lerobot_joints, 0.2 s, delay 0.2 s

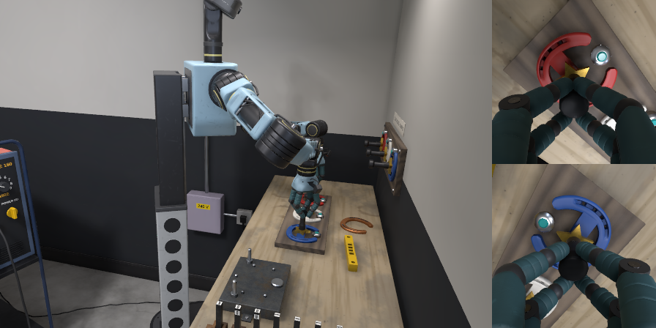R joints 26 73 -59 131 56 -77 -128, 311 -258 102, 0 0 -100, -100 -8 0, 5, tips 19 -12 131, 19 9 132, -19 8 132, -19 -8 132. L joints 43 6 -59 78 39 -98 163, 462 2 101, 0 0 -100, 31 -95 0, 0, tips 19 6 132, 19 -9 132, -19 -9 131, -19 9 131. Torso joints 824. Base. Camera -154 -1258 609, 24 92 -30, 97 -25 3
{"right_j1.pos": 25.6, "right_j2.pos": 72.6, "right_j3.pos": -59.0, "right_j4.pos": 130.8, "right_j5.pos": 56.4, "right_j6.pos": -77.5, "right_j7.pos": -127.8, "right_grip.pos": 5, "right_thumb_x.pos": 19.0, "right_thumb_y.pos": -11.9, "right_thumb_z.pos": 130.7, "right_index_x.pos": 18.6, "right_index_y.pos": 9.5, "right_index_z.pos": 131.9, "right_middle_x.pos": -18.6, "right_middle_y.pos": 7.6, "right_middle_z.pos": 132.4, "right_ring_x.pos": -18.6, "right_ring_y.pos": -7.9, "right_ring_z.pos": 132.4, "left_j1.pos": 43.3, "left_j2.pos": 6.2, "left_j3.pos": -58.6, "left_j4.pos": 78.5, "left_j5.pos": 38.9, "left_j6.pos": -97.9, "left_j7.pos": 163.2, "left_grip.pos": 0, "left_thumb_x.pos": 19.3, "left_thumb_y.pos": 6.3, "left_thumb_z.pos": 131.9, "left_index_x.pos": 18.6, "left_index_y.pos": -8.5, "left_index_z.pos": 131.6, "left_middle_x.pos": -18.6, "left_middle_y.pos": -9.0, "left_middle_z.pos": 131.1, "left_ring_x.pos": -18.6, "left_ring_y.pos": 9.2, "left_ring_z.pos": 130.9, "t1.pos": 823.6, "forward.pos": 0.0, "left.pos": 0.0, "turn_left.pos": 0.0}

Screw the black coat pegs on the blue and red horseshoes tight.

{"right_j1.pos": 20.7, "right_j2.pos": 71.6, "right_j3.pos": -54.1, "right_j4.pos": 130.7, "right_j5.pos": 55.3, "right_j6.pos": -78.4, "right_j7.pos": -75.0, "right_grip.pos": 0, "right_thumb_x.pos": 18.2, "right_thumb_y.pos": 9.3, "right_thumb_z.pos": 120.1, "right_index_x.pos": 18.6, "right_index_y.pos": -22.2, "right_index_z.pos": 110.9, "right_middle_x.pos": -18.6, "right_middle_y.pos": -24.9, "right_middle_z.pos": 109.6, "right_ring_x.pos": -18.6, "right_ring_y.pos": 25.5, "right_ring_z.pos": 109.8, "left_j1.pos": 49.5, "left_j2.pos": 9.2, "left_j3.pos": -67.2, "left_j4.pos": 78.1, "left_j5.pos": 47.6, "left_j6.pos": -93.5, "left_j7.pos": 114.0, "left_grip.pos": 0, "left_thumb_x.pos": 18.6, "left_thumb_y.pos": -12.9, "left_thumb_z.pos": 120.8, "left_index_x.pos": 18.6, "left_index_y.pos": 18.6, "left_index_z.pos": 114.9, "left_middle_x.pos": -18.6, "left_middle_y.pos": 18.2, "left_middle_z.pos": 115.3, "left_ring_x.pos": -18.6, "left_ring_y.pos": -17.8, "left_ring_z.pos": 115.1, "t1.pos": 824.0, "forward.pos": 0.0, "left.pos": 0.0, "turn_left.pos": 0.0}
